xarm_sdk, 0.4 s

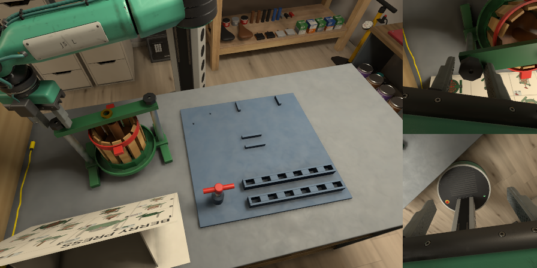R 402 -137 330, 0 0 -100, 0 -100 0, 110. L 704 -32 234, -1 0 -100, -30 95 0, 46. Base. Camera 922 426 684, -53 -18 -83, -30 95 -2
right.set_servo_cartesian([401.8, -136.7, 329.9, -180.0, 0.1, 0.0])
right.set_gripper_position(850)
left.set_servo_cartesian([704.1, -31.6, 233.9, 179.7, -0.3, -162.6])
left.set_gripper_position(352)
base.move(0.0, 0.0, 0.0)

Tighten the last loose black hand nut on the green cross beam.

right.set_servo_cartesian([401.9, -136.6, 330.0, -180.0, 0.1, 0.0])
left.set_servo_cartesian([704.1, -31.4, 233.8, 179.5, -0.1, -109.0])
base.move(0.1, -0.1, 0.0)
